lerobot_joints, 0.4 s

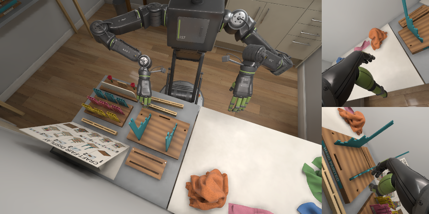R joints 91 57 -106 128 23 -63 66, 494 -187 148, 36 -18 -91, 88 40 27, 25, tips 15 26 124, 24 66 125, 6 67 126, -10 40 66, -21 39 60. L joints 52 56 -31 129 57 -102 50, 435 250 235, 0 0 -100, -100 0 0, 96, tips 15 12 123, 21 -106 124, 4 -106 125, -13 -107 122, -28 -104 102. Torso joints 416. Base. Camera 870 13 876, -45 -13 -88, -21 98 -3
{"right_j1.pos": 90.7, "right_j2.pos": 56.6, "right_j3.pos": -106.4, "right_j4.pos": 128.1, "right_j5.pos": 22.8, "right_j6.pos": -62.9, "right_j7.pos": 65.6, "right_grip.pos": 26, "right_thumb_x.pos": 14.9, "right_thumb_y.pos": 26.5, "right_thumb_z.pos": 124.2, "right_index_x.pos": 23.7, "right_index_y.pos": 66.4, "right_index_z.pos": 125.4, "right_middle_x.pos": 6.3, "right_middle_y.pos": 66.8, "right_middle_z.pos": 125.7, "right_ring_x.pos": -9.6, "right_ring_y.pos": 40.4, "right_ring_z.pos": 66.3, "right_little_x.pos": -21.3, "right_little_y.pos": 39.4, "right_little_z.pos": 59.6, "left_j1.pos": 52.5, "left_j2.pos": 55.7, "left_j3.pos": -31.4, "left_j4.pos": 129.3, "left_j5.pos": 56.7, "left_j6.pos": -101.5, "left_j7.pos": 50.0, "left_grip.pos": 100, "left_thumb_x.pos": 15.0, "left_thumb_y.pos": 12.0, "left_thumb_z.pos": 123.1, "left_index_x.pos": 21.1, "left_index_y.pos": -105.6, "left_index_z.pos": 124.2, "left_middle_x.pos": 4.0, "left_middle_y.pos": -106.2, "left_middle_z.pos": 125.3, "left_ring_x.pos": -12.6, "left_ring_y.pos": -106.9, "left_ring_z.pos": 121.5, "left_little_x.pos": -28.2, "left_little_y.pos": -104.4, "left_little_z.pos": 102.2, "t1.pos": 415.9, "forward.pos": 0.0, "left.pos": 0.0, "turn_left.pos": 0.0}

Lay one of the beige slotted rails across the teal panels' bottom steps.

{"right_j1.pos": 82.5, "right_j2.pos": 49.5, "right_j3.pos": -104.9, "right_j4.pos": 129.0, "right_j5.pos": 16.2, "right_j6.pos": -77.1, "right_j7.pos": 84.9, "right_grip.pos": 26, "right_thumb_x.pos": 15.1, "right_thumb_y.pos": 26.8, "right_thumb_z.pos": 125.0, "right_index_x.pos": 23.7, "right_index_y.pos": 66.5, "right_index_z.pos": 125.4, "right_middle_x.pos": 6.3, "right_middle_y.pos": 66.8, "right_middle_z.pos": 125.7, "right_ring_x.pos": -9.7, "right_ring_y.pos": 39.8, "right_ring_z.pos": 65.7, "right_little_x.pos": -21.3, "right_little_y.pos": 39.4, "right_little_z.pos": 59.4, "left_j1.pos": 52.3, "left_j2.pos": 55.8, "left_j3.pos": -31.4, "left_j4.pos": 129.4, "left_j5.pos": 56.6, "left_j6.pos": -101.4, "left_j7.pos": 50.0, "left_grip.pos": 100, "left_thumb_x.pos": 15.0, "left_thumb_y.pos": 12.0, "left_thumb_z.pos": 123.1, "left_index_x.pos": 21.1, "left_index_y.pos": -105.6, "left_index_z.pos": 124.2, "left_middle_x.pos": 4.0, "left_middle_y.pos": -106.2, "left_middle_z.pos": 125.3, "left_ring_x.pos": -12.6, "left_ring_y.pos": -106.9, "left_ring_z.pos": 121.5, "left_little_x.pos": -28.2, "left_little_y.pos": -104.4, "left_little_z.pos": 102.2, "t1.pos": 416.8, "forward.pos": 0.2, "left.pos": 0.2, "turn_left.pos": 0.0}
